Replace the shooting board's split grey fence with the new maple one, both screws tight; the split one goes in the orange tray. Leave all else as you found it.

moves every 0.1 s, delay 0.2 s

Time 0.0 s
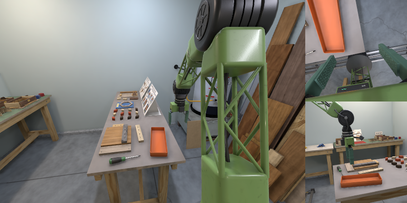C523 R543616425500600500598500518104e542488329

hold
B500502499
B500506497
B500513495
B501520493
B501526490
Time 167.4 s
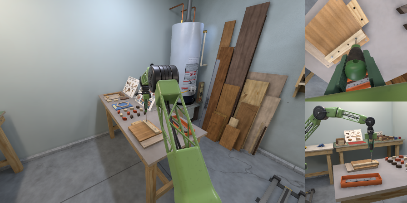C523 R486624499500600500490500600033e512533389

R500501500500540500500
R500501500500540500500
R500501500500539500500
R500501500500539500500
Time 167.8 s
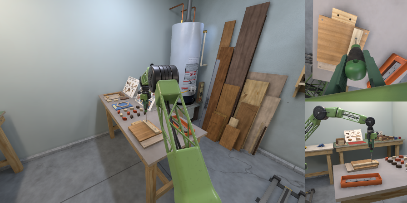C523 R486624499500600500550500587033e512533390

R500501500500540500500
R500501500500540500500
R500501500500539500500
R500501500500539500500
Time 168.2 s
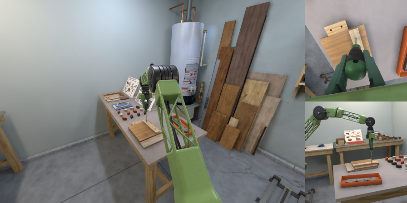C523 R486624499500600500591500542033e512533390

R500501500500540500500
R500501500500541500500
R500501500500541500500
R500501500500541500500
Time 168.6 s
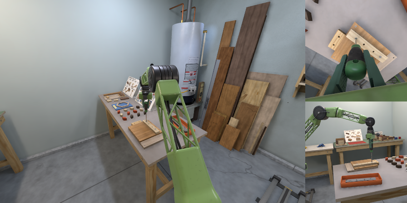C523 R486624499500600500599500483033e512533390

R500502500500541500500
R500501500500540500490
R500501500500540500490
R500501501500541500490
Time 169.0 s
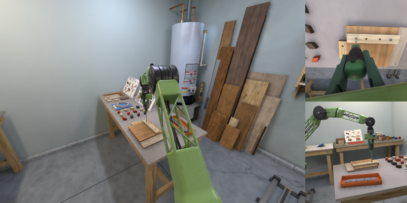C523 R486624499500600500571500429032e512533390

R501501500500541500500
R501501500500538500500
R500501500500532500500
R500501500499523499500
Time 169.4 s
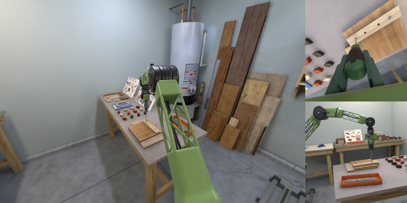C523 R486624499500600500518500402032e512533389

R500501500500512500490
R500502500500505500490
R500502500500503500490
hold
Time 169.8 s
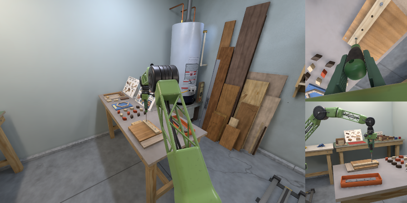C523 R486624499500600500487500401033e512533389

hold
hold
R500500500500497500500
R500499500500493500500
R500494500500491500500
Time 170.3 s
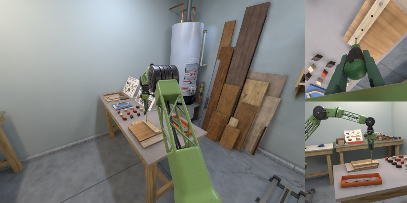C523 R486624499500600500486500401033e512533389

R501490498500490500500
R503489495500483500500
R506492492500475500500
R508494489500470500500
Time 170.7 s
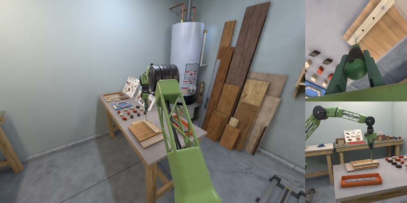C523 R486622498500600500499500400033e512532389

R508495487500467500500
R508497486499465500500
R509499487499465500500
R509498487500465500500
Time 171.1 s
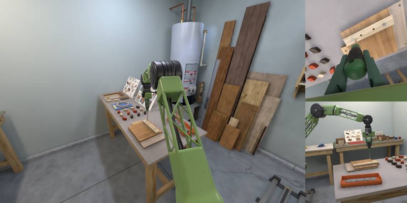C523 R489619494500600500542500409033e514527384

R509498487500465500500
R509499487500466500500
R509499487500466500500
R508499486500465500500
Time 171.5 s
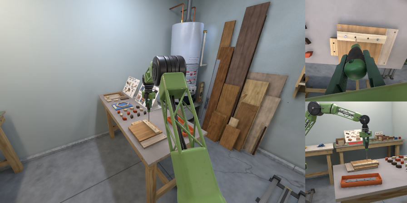C523 R493619488500600500583500444033e517522380

R508499487500465500500
R509499487500465500500
R509499487500465500500
R508500487500466499500
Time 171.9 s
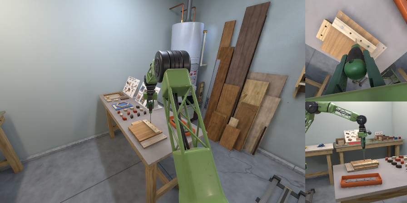C523 R497618482500600500600500495033e519517375

R509500487500466499500
R509500487500465500500
R509501487499465500500
R508500487499465500500
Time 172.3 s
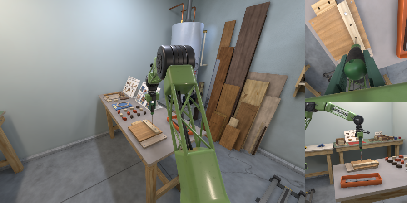C523 R500618476500600500588500547033e521513370

R508501488500465500500
R509503488500466500500
R507504489500468500500
R504503493500480500500
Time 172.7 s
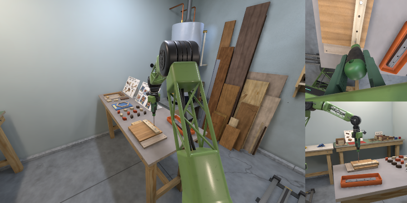C523 R504619470500600500551500586033e523510366

hold
hold
R500500500500500500500
hold
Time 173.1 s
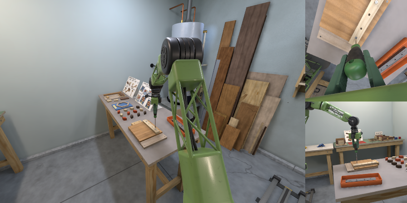C523 R506620467500600500523500597033e524508364

R500500500
R500503500500501500500
R500506500500502500500
R499507500
R499506500500501500500
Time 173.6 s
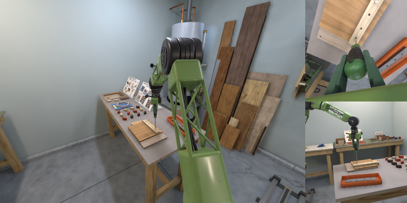C523 R506621467500600500523500597033e524508364

R500503500500508500500
R500501500500516500500
R500501500500526500500
R500501500500535500500
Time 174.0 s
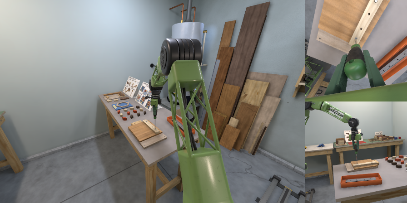C523 R506623467500600500529500596033e524509365

R500501501500539500500
R500501501500540500500
R500501500500540500500
R500501500500539500500
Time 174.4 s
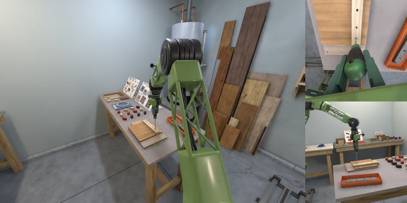C523 R506623467500600500571500571033e524509365

R500501500500539500500
R500501500500539500500
R500501500500539500500
R500501501500539500500
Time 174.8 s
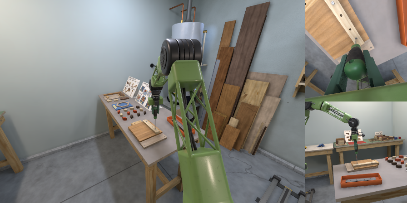C523 R506623467500600500598500517033e524509365

R500501500500539500500
R500501500500539500500
R500501500500539500500
R500501500500539500500
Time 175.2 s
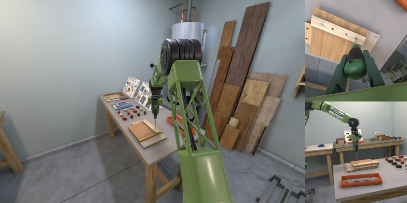C523 R506623467500600500591500458033e524509365

R500501500500539500500
R500501500499539500500
R500501500499539500500
R500501500500539500500
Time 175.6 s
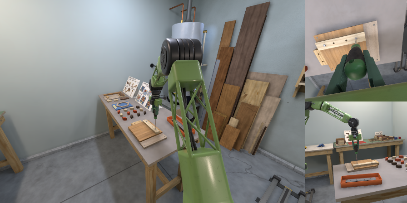C523 R506623467500600500551500414033e524509365

R500501500500539500500
R500501500499539500500
R500501500500539500500
R500501500500539500500
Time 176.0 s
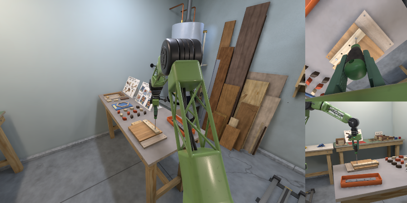C523 R506623467500600500492500400033e524509365

R500501500500539500500
R500501500499539500500
R500501500500539500500
R500501500500536500500
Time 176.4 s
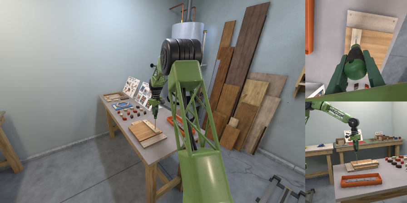C523 R506623467500600500437500422033e524509365

R500501500500522500500
hold
R500501500500501500500
hold
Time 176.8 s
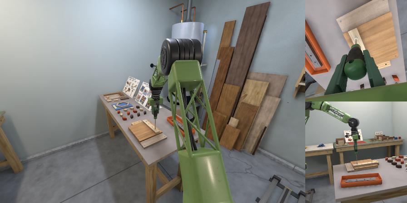C523 R506623467500600500408500461033e524509365

hold
R500497500500498500500
R500494500500494500500
R500494500500480500500
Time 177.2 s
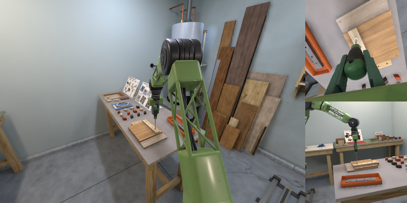C523 R506623467500600500407500463033e524509365

R500498500500467500500
R500500500500462500500
R500499500500461500500
R500499500500461500500
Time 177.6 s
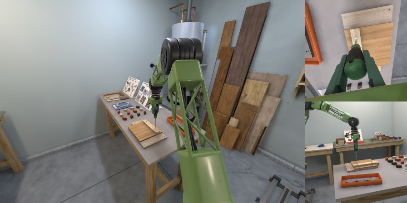C523 R506622467500600500427500432033e524508364

R500500500500462500500
R500500500500462500500
R500500500500461500500
R500500500500461500500
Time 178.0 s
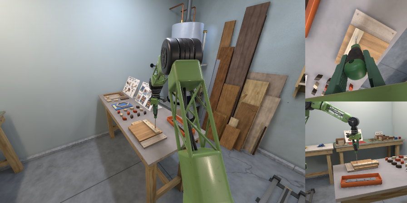C523 R506622467500600500478500403033e524508364

R500500500500461500500
R500500500500461500500
R500500500500461500500
R500500500500461500500
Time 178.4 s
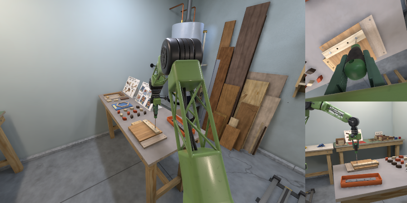C523 R506622467500600500537500407033e524509364

R500499500500461500500
R500499500500461500500
R500500500500462500500
R500500500500462500500
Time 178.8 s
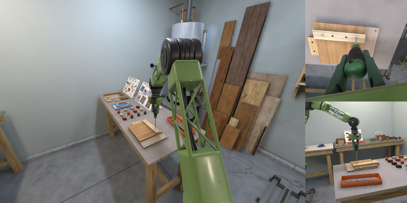C523 R506621467500600500584500445033e524509364

R500500500500461500500
R500500500500461500500
R500500500500461500500
R500499499500461500500
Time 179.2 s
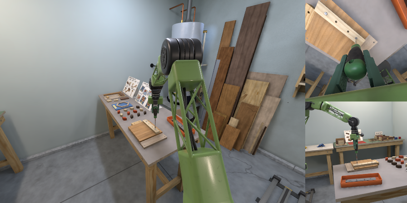C523 R506622467500600500600500502033e524509364

R500499499500461500500
R500500500500461500500
R500500501500461500500
R500500500500461500500
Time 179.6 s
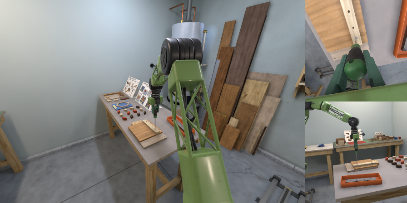C523 R506621467500600500581500559033e524509364

R500500500500461500500
R500500500500462500500
R500500500500462500500
R500499500501461500500
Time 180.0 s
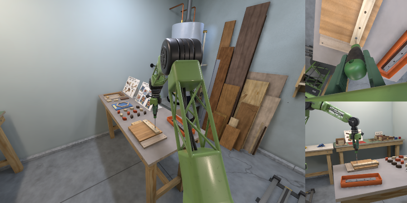C523 R506622467500600500533500594033e524509365

R500499500501461500500
R500500500500462500500
R500504500500475500500
R500507500
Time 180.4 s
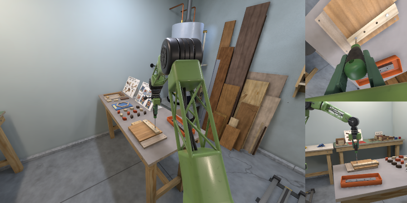C523 R506621467500600500474500597033e524508364

R500505500500512500500
R500502500500529500500
R500502500500538500500
R500502500500540500500
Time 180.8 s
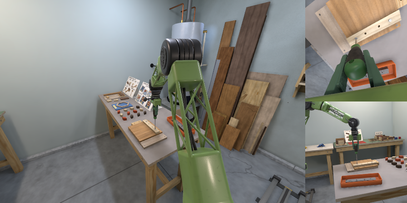C523 R506623467500600500473500596033e524509365

R500502500500540500500
R500502500500540500500
R500502501500540500500
R500502501500540500500
